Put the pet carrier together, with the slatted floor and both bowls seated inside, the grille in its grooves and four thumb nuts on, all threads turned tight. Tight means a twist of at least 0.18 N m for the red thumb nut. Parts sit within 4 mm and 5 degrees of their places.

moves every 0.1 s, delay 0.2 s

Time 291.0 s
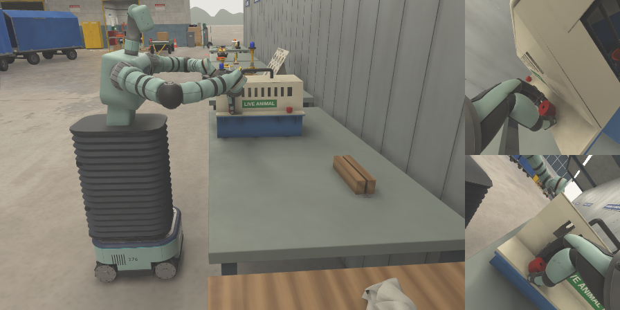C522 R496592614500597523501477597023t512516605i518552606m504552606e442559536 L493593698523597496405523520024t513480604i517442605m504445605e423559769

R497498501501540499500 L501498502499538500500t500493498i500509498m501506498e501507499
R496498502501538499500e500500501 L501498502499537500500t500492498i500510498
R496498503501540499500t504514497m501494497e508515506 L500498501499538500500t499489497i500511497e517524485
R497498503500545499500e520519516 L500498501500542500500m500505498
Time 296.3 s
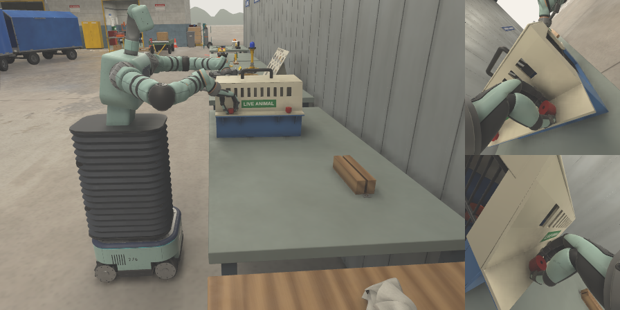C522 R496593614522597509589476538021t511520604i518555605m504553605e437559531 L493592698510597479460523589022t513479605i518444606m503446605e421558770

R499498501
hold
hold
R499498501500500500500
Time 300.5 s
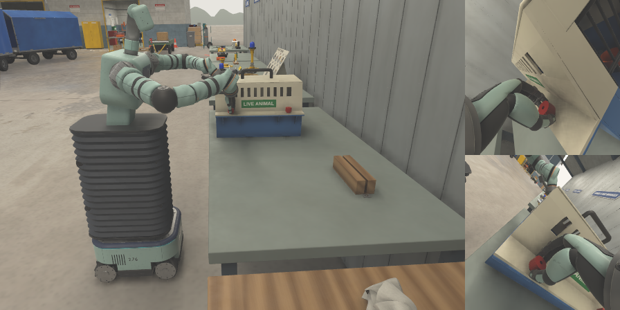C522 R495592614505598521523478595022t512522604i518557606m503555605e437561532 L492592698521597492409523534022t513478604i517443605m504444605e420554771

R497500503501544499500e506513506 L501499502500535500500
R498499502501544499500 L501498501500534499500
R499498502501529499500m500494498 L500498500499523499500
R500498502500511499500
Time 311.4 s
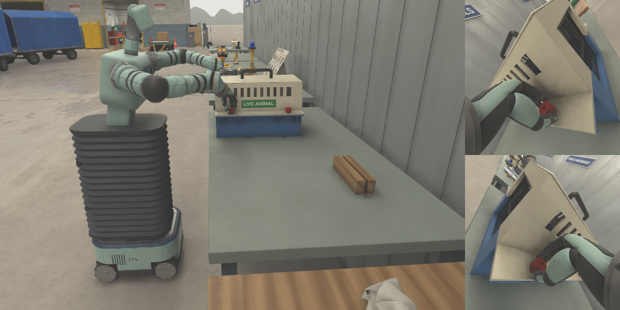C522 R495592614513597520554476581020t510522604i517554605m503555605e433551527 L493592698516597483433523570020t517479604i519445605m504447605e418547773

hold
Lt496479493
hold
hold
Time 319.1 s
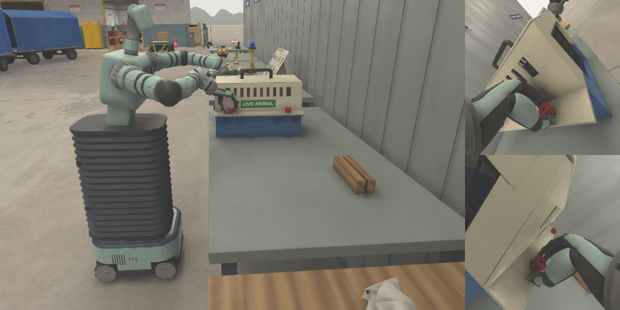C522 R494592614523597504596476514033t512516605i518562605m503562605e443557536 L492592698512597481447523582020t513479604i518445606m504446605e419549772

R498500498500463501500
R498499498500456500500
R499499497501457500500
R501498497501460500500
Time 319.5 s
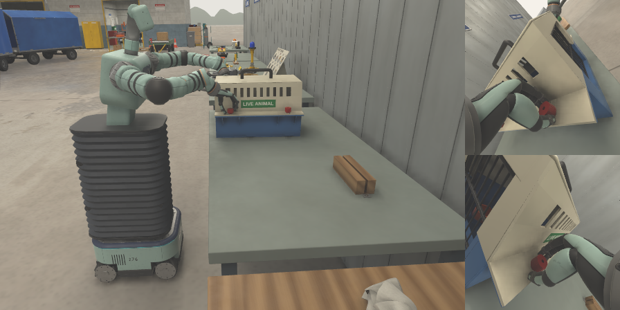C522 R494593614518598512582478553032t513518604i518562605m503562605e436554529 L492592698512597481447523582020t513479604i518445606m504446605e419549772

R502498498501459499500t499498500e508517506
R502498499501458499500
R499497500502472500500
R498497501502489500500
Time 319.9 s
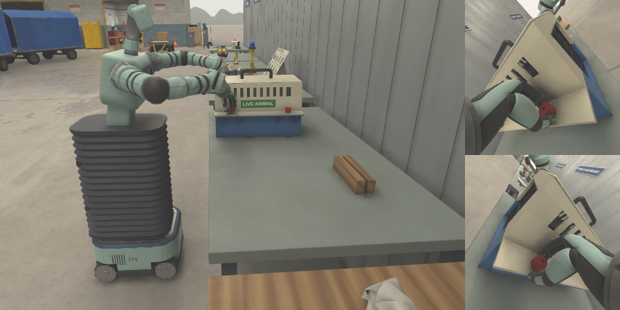C522 R494593613510598520542478588033t513517605i518563605m503563605e434553528 L492592698512597481447523582020t513479604i518445606m504446605e419549772

hold
hold
Rt500502500i500499500m500498500 Lt501479494
Rt500505500i500496500m500495500
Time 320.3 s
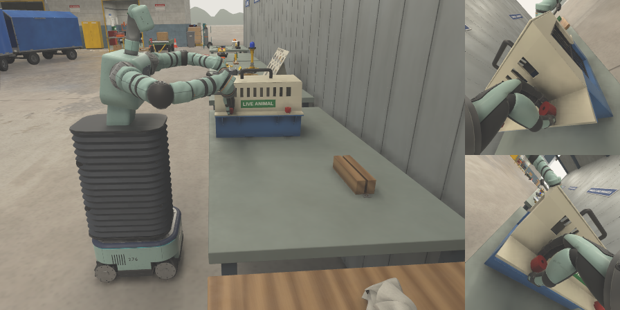C522 R494592613504597524519476595033t512516604i518562605m503562605e437558531 L492592698512597481447523582020t513479604i518446606m504447605e419549772

Rm500495500
Rt500505500i500501500m500497500
Rt500504500m500500499
Rt500504500
Rt500504500
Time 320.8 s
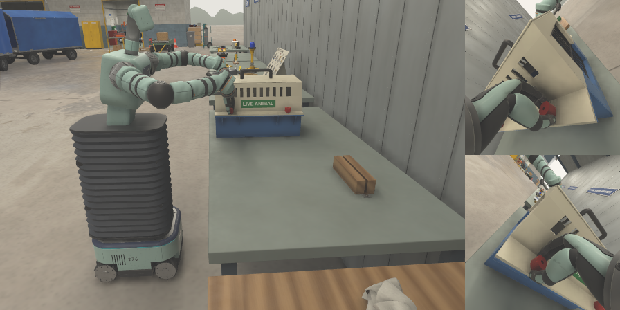C522 R494592613504597524519476595027t513520604i518560605m503559606e437558531 L492592698512597481447523582021t513479604i518446606m504447605e419549772

Rt500502499i500498500m500498500
Rt501507498i500494499m500495499
Rt501508498i500493499
R498498500500501500500t501509498m500495499
R498498501499509500500t501511497i499493499m501495499
R498497503499518499500t501514496i499492498m501494498
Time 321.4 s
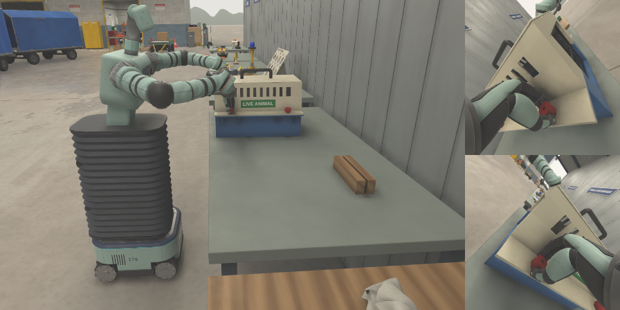C522 R494592613504597523519476595022t513524604i518560605m503559605e437558531 L492592698512597481447523582021t513479604i518446606m504447605e419549772

R498497504500522499500
R498497504501522499500t503515495
R498497503501514499500t504517494i500493498m500494498
Rt507520493m500493497
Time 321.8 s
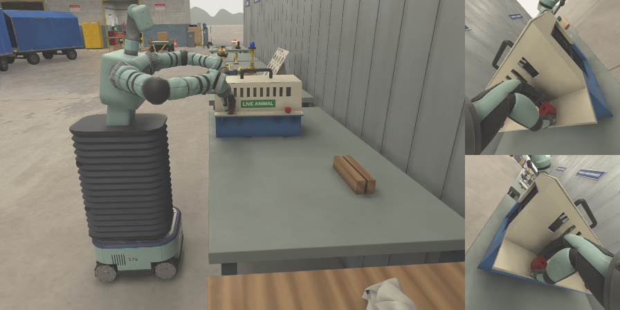C522 R494592614510597520543477587022t510524604i518557604m504559605e434553528 L492592698512597481447523582021t513480604i518446606m504447605e419549772

R499497501500501500500t508522492i499492498m500492497
hold
hold
R499497502500506500500t509522492 L499497500499508499500
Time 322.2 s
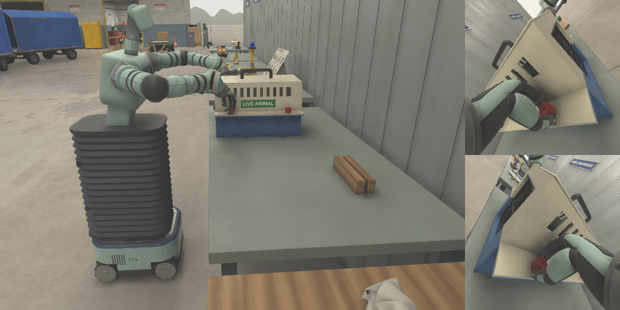C522 R494592614512597520551477583021t509524604i518556604m504559605e433551527 L492592698512597481447523582021t513480604i518446606m504447605e419549772

R498497502500511500500 L499497500499517499500
R499497502501508499500 L500498500500520500500
R499497501 L500498500500518500500
L499497500499511500500
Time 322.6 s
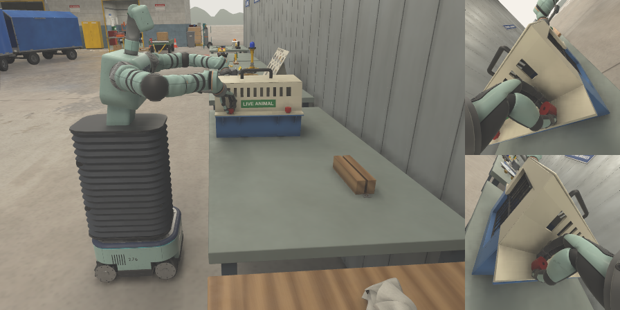C522 R494592614514597518557477579020t509524604i518556604m504559605e433550527 L492592698510597479458523588020t515480604i518446605m504448605e421552771

Lt496478493m500504498
Rt510522492m499491497 L498498500500501499500
Lt494478493m500503499
hold
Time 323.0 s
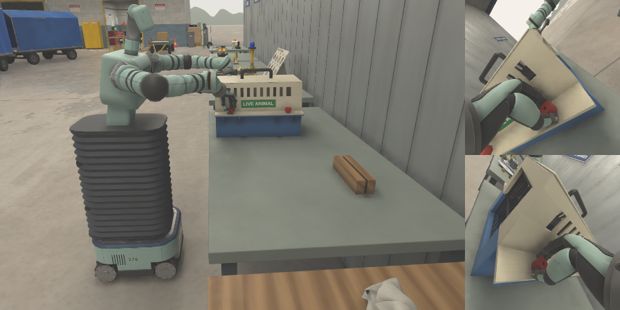C522 R494592615515597519559476577020t509524604i518556604m504559605e433550527 L493592698506597477473524593020t518480604i517446605m503449604e424555769

R499498500500500500500t511522492
Lt493478493
hold
Lt492478493
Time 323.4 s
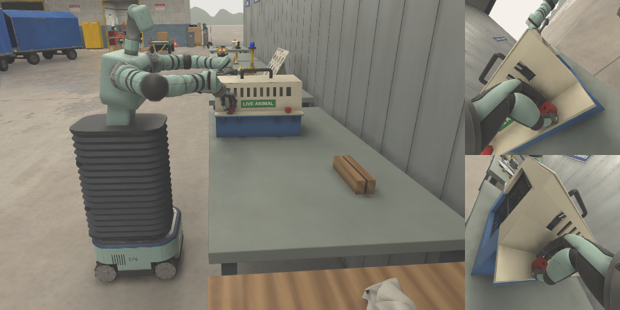C522 R494592614515597518558477578020t510525604i518556604m503559605e433550527 L493592698506597478474523594020t518480604i517446605m503449604e424555769

Rt509518493i499493498m501492497 Lt494481495i500514495
Rt504508498i500497499m500497499 Lt497492498i500506498m500501499
Rt500499500i500501500m500501500 Lt501500500i500499500m500499500
Rt500499500i500501500 Lt500501500
Rt500499500i500502500m500502500 Lt500501500i500498500m500498500
Rt501499500i500502500m500502500 Lt499502500i500498500m500498500
Rt501497500i500503500m500503500 Lt499504500i500495500m500495500
Rm500501500 Lt497505500i500494500m500492501
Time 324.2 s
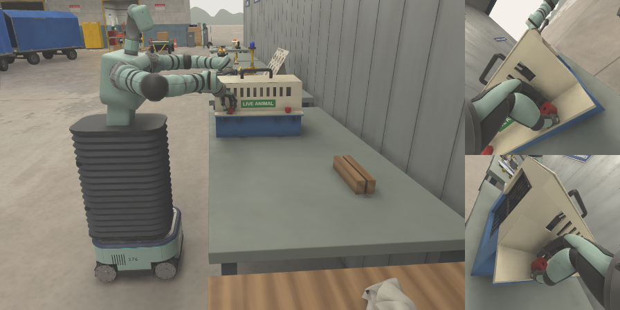C522 R494592615515597518559476578025t510522604i518558605m503561605e433550527 L493592698506597477474524594024t518482605i518444606m503447605e424555769

Rt500496500i500501500 Lt496502500
Rt501497500 Lt496498500m501496500
Ri500501501m501499500
hold
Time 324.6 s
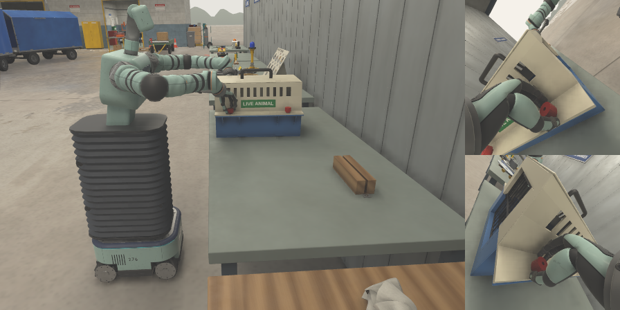C522 R494592615515597519559476577030t511519604i518561605m503563605e433550527 L493592698506597477474524594035t516486605i518438606m503440605e424555769

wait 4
L499499499
hold
hold
R499488500t501498501i499501500m500501500 L499488501t499500500i500499500m500498501
R499477500t501492501i499507500m500507500 L499478502t499507500i500494500m500493501
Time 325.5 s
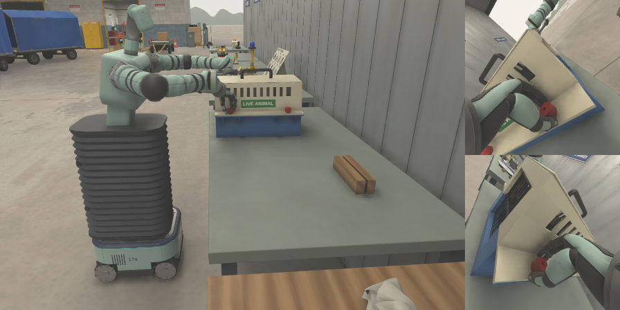C522 R494592615515597518559476577032t512517604i518562606m504562605e433550527 L493592698507597477474524594033t513484605i518438606m504438605e424555768

R498473497499501500500t500491500i500509500m500508500 L498474504501497501500t499509500i500492500m500491500
R497473492498503501500 L497474507502494501500t500507500
R496469484497505503500t500497500 L496474512503489501500
R495465476495507505500 L495475516504485501500m500499500
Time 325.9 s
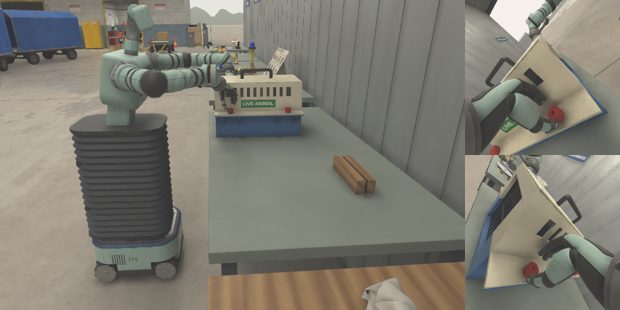C522 R494585614515597518559477577043t513511605i518568606m503568606e432547527 L493585699506597478472523593044t512489605i518433606m503432606e424551769

R494462471494509506500 L494475517505484502500
R494461470494509506500 L494475518505484503500
R495462470495509506500 L495475518505483503500
R496464472495508507500 L496475518504483503500
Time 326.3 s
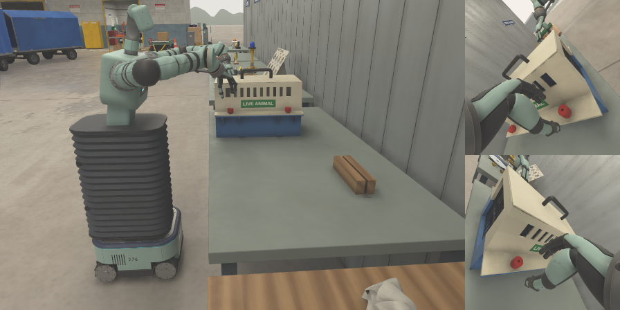C522 R492570604510599510568486572049t512508605i518571606m503570605e427537525 L491574706508599486453516587050t513492605i518430606m503429605e417542772

R496471478496507506500 L496475518504483503500
R497479484497505503500 L495476518504483503500
R498488492 L495476518504484504500
L495476517503485504500
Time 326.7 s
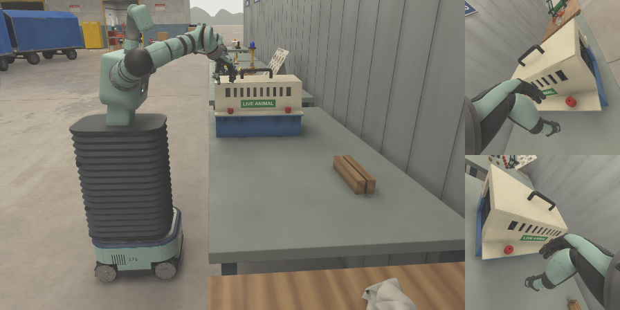C522 R491556592501600502577498563049t513508605i518571606m503570605e423530524 L489564714505600494431508572050t513492605i518430606m503429605e411533774

L496481514503487503500
R499499500 L497486510502491502500
L498492505501495501500
hold
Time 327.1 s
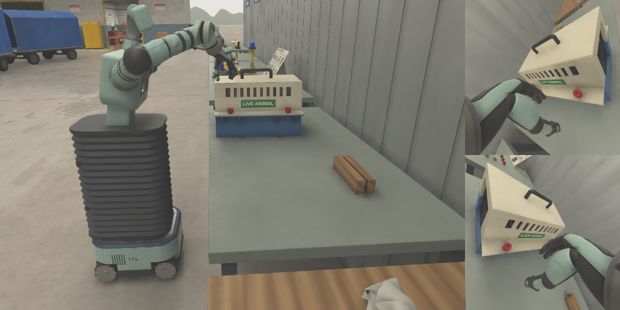C522 R490553589501600500578499562049t513508605i518571606m503570605e422529524 L487555722501600499416501555050t513492605i518430606m503429605e408528774

hold
hold
hold
hold
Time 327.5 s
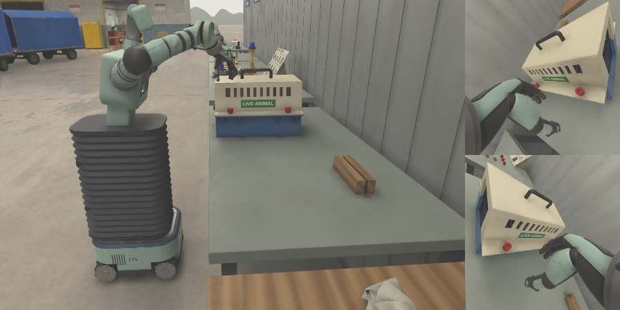C522 R490553589501600500578499562049t513508605i518571606m503570605e422529524 L486553723500600500414500551050t513492605i518430606m503429605e407527774

hold
hold
hold
hold
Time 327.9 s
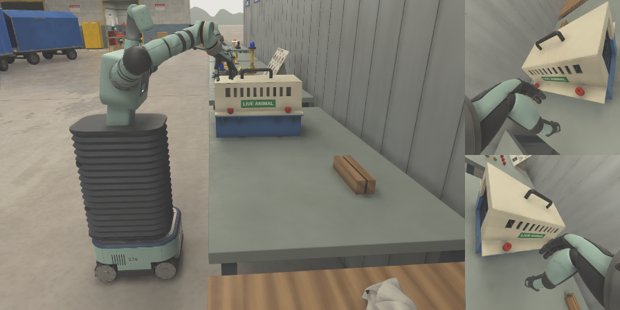C522 R490553589501600500578499562049t513508605i518571606m503570605e422529524 L486553723500600500414500551050t513492605i518430606m503429605e407527774

hold
hold
hold
hold
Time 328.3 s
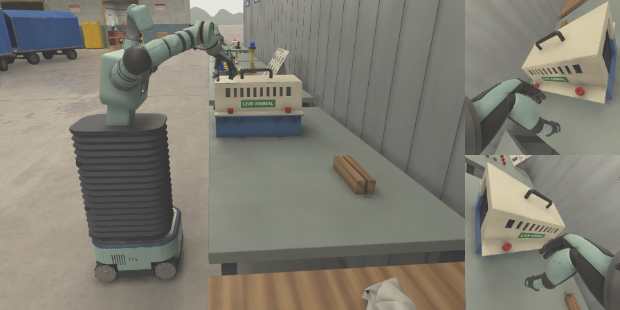C522 R490553589501600500578499562049t513508605i518571606m503570605e422529524 L486553723500600500414500551050t513492605i518430606m503429605e407527774

done
